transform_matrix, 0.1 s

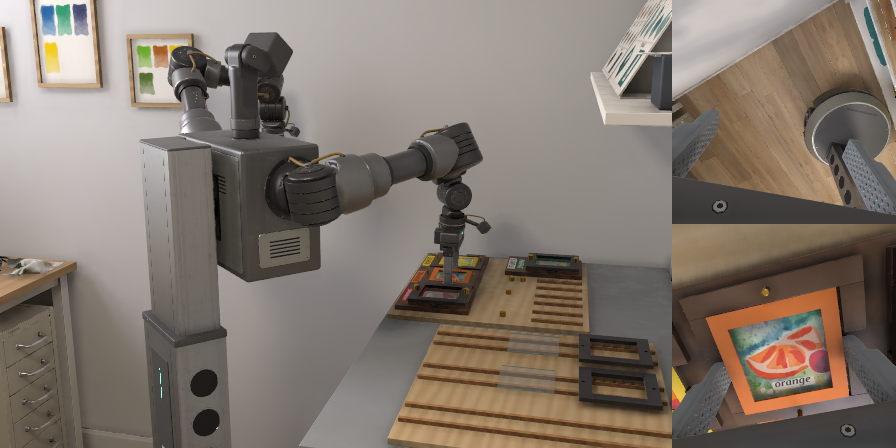R 598 -40 43, 1 4 -100, -74 -67 -4, 99. L 376 515 230, 0 0 -100, 0 -100 0, 110. Base. Camera -674 -1569 650, 50 83 -23, 85 -52 -1
right matrix: 0.670 -0.742 0.014 0.598 -0.742 -0.669 0.043 -0.040 -0.022 -0.040 -0.999 0.043; gripper: 0.099
left matrix: 1.000 0.000 0.000 0.376 0.000 -1.000 -0.001 0.515 0.000 0.001 -1.000 0.230; gripper: 0.110
base: 0.000 0.000 0.000

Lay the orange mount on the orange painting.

right matrix: 0.670 -0.742 0.025 0.597 -0.742 -0.669 0.031 -0.041 -0.007 -0.039 -0.999 0.043; gripper: 0.096
left matrix: 1.000 0.000 0.000 0.376 0.000 -1.000 0.000 0.515 0.000 0.000 -1.000 0.230
